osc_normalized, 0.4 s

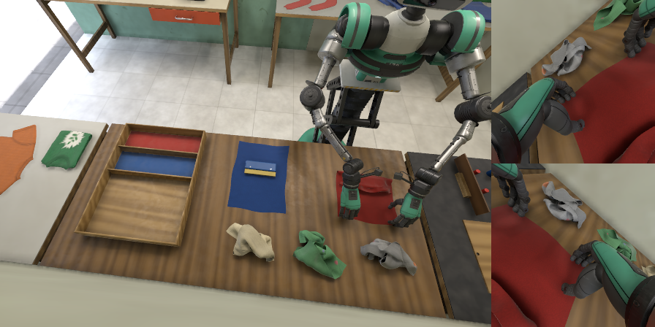R 630 -97 15, 0 9 -100, 99 14 1, 53, tips 15 13 124, 21 81 126, 4 81 125, -13 81 121, -28 84 110. L 638 90 16, 1 -10 -99, -99 13 -2, 54, tips 15 -13 124, 21 -81 126, 4 -81 125, -12 -82 122, -28 -84 109. Base. Camera 976 -518 962, -47 -5 -88, -12 99 1

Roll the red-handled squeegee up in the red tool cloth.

[0.000, 0.000, 0.000, 0.000, -0.007, 0.000, -0.13, 0.000, 0.000, 0.000, 0.000, 0.000, 0.000, -0.001, 0.009, 0.001, 0.000, 0.000, 0.000, 0.000, 0.000, 0.000, 0.003, -0.002, -0.016, 0.000, 0.000, 0.000, -0.12, 0.000, 0.000, 0.000, 0.000, 0.000, 0.000, 0.000, 0.000, 0.000, 0.000, 0.000, 0.000, 0.000, 0.000, 0.000, 0.000, 0.000, 0.000]
